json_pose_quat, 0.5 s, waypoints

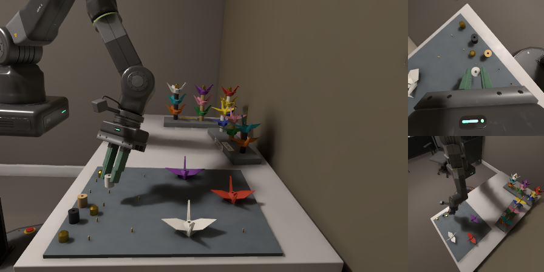R 449 -409 76, -24 -35 -91, -83 56 0, 20. Base. Camera 598 -1026 381, 9 95 -31, 99 -7 7
{"arm": {"position": [0.449, -0.409, 0.076], "rotation": [0.192, 0.457, -0.862, 0.102], "gripper": 0.020}, "base": [0.000, 0.000, 0.000]}

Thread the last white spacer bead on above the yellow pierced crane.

{"arm": {"position": [0.506, -0.314, 0.115], "rotation": [0.171, 0.599, -0.771, 0.131], "gripper": 0.000}}
